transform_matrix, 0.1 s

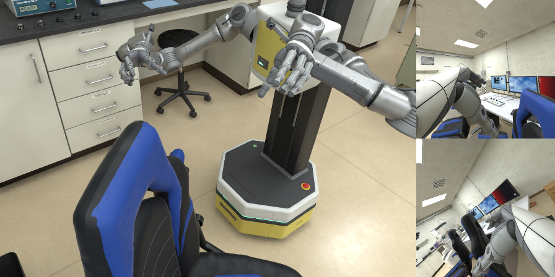R 654 -39 1024, -6 99 -15, 98 8 19, 104, tips 9 -10 133, 25 112 135, 7 113 135, -11 113 131. L 596 408 1182, 80 13 -59, -33 -72 -61, 104, tips 9 10 133, 25 -112 135, 6 -113 135, -11 -113 131. Camera 1085 823 1552, -48 -60 -64, -80 59 4
right matrix: -0.195 0.979 -0.056 0.654 0.134 0.084 0.987 -0.039 0.971 0.185 -0.148 1.024; gripper: 0.104; thumb: 0.009 -0.010 0.133; index: 0.025 0.112 0.135; middle: 0.007 0.113 0.135; ring: -0.011 0.113 0.131
left matrix: 0.503 -0.331 0.799 0.596 -0.683 -0.718 0.133 0.408 0.530 -0.612 -0.587 1.182; gripper: 0.104; thumb: 0.009 0.010 0.133; index: 0.025 -0.112 0.135; middle: 0.006 -0.113 0.135; ring: -0.011 -0.113 0.131

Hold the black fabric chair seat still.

right matrix: -0.229 0.972 -0.041 0.656 0.194 0.087 0.977 -0.029 0.954 0.216 -0.208 1.011
left matrix: 0.513 -0.482 0.710 0.622 -0.788 -0.592 0.168 0.376 0.340 -0.646 -0.683 1.181
